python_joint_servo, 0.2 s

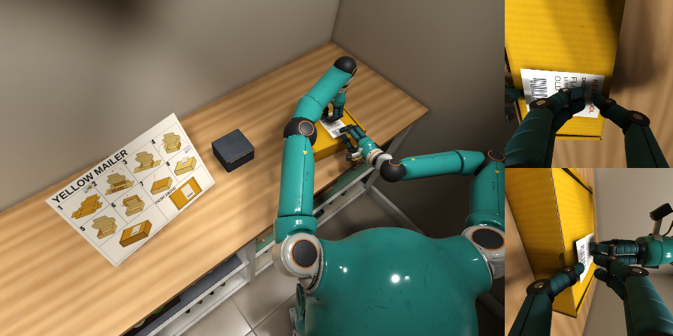R joints 100 57 -71 132 9 -74 85, 570 -8 100, 87 38 -31, 28 12 95, 13, tips 0 -15 145, 12 14 147, -12 15 146. L joints 134 29 -92 40 -72 91 65, 668 36 90, 4 1 -100, 89 44 4, 10, tips 0 14 145, 12 -14 146, -12 -13 146. Torso joints 327. Base. Camera -118 344 976, 53 -1 -85, -2 -100 0
right.servo_j([1.743, 0.991, -1.243, 2.300, 0.153, -1.297, 1.492])
right.gripper.move(0.013)
right.move_thumb(0.000, -0.015, 0.145)
right.move_index(0.012, 0.014, 0.147)
right.move_middle(-0.012, 0.015, 0.146)
left.servo_j([2.335, 0.501, -1.598, 0.694, -1.256, 1.580, 1.141])
left.gripper.move(0.010)
left.move_thumb(0.000, 0.014, 0.145)
left.move_index(0.012, -0.014, 0.146)
left.move_middle(-0.012, -0.013, 0.146)
torso.move(0.327)
base.move(0.000, 0.000, 0.000)

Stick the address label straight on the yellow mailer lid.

right.servo_j([1.737, 0.993, -1.245, 2.302, 0.151, -1.296, 1.493])
right.gripper.move(0.016)
right.move_thumb(0.000, -0.020, 0.147)
right.move_middle(-0.012, 0.014, 0.147)
left.servo_j([2.317, 0.495, -1.603, 0.685, -1.261, 1.568, 1.131])
left.gripper.move(0.012)
left.move_thumb(0.000, 0.015, 0.147)
left.move_index(0.012, -0.012, 0.147)
